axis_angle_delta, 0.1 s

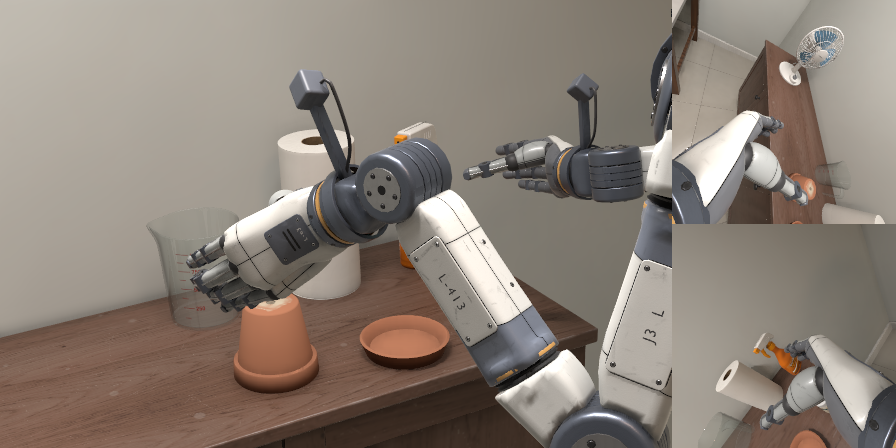R 342 -375 1041, 96 -13 -25, -17 -98 -11, 96, tips 15 -12 123, 21 106 124, 4 106 125, -13 107 122, -28 104 102. L 472 98 1129, 52 -79 -34, -67 -62 41, 96, tips 15 12 123, 21 -106 124, 4 -106 125, -13 -107 122, -28 -104 102. Camera 58 988 1534, 32 -87 -38, -94 -32 -5

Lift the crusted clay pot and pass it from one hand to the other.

right position: 1.0 -0.2 0.1; rotation: 0.64 -0.31 0.71 2.1
left position: 1.7 -4.0 -1.8; rotation: 0.73 -0.18 -0.66 6.1
